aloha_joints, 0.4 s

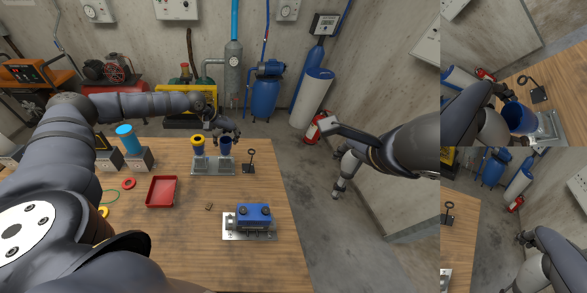R joints 111 40 -93 130 -108 88 -89, 445 -95 347, 0 0 -100, 100 0 0, 96, tips 15 -12 123, 21 106 124, 4 106 125, -13 107 122, -28 104 102. L joints 85 61 -96 97 95 -43 -14, 564 251 182, 0 1 -100, -68 73 1, 61, tips 15 -8 124, 24 -84 125, 6 -85 125, -10 -40 66, -22 -40 59. Torso joints 776. Base. Camera 121 38 668, 61 33 -72, 47 -88 0
[1.477, 1.057, -1.683, 1.691, 1.650, -0.759, -0.249, 0.64, 0.015, -0.008, 0.124, 0.024, -0.084, 0.125, 0.006, -0.085, 0.125, -0.010, -0.040, 0.066, -0.022, -0.040, 0.059, 1.929, 0.693, -1.625, 2.274, -1.893, 1.534, -1.548, 1.00, 0.015, -0.012, 0.123, 0.021, 0.106, 0.124, 0.004, 0.106, 0.125, -0.013, 0.107, 0.122, -0.028, 0.104, 0.102, 0.776, 0.000, 0.000, 0.000]

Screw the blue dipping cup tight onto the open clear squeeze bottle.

[1.487, 1.055, -1.711, 1.881, 1.011, -0.883, 0.808, 0.64, 0.015, -0.008, 0.124, 0.023, -0.085, 0.125, 0.006, -0.085, 0.125, -0.010, -0.040, 0.065, -0.021, -0.039, 0.060, 1.929, 0.693, -1.626, 2.274, -1.893, 1.534, -1.549, 1.00, 0.015, -0.012, 0.123, 0.021, 0.106, 0.124, 0.004, 0.106, 0.125, -0.013, 0.107, 0.122, -0.028, 0.104, 0.102, 0.776, 0.000, 0.000, 0.000]
